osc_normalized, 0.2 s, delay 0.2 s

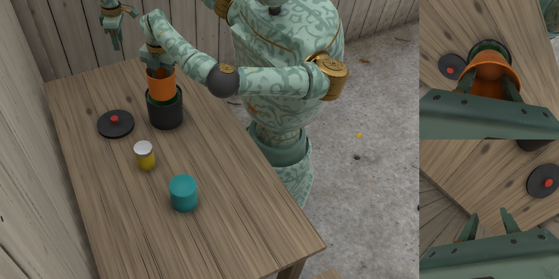R 475 -408 195, 0 1 -100, 57 82 0, 49. L 440 -146 192, 1 1 -100, -56 83 0, 56. Base. Camera 866 805 1090, -35 -54 -76, -84 55 0

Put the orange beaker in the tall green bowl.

[0.000, 0.000, 0.000, 0.000, 0.000, 0.000, 0.11, 0.003, -0.001, -0.109, 0.000, 0.000, 0.000, -0.07, 0.000, 0.000, 0.000]
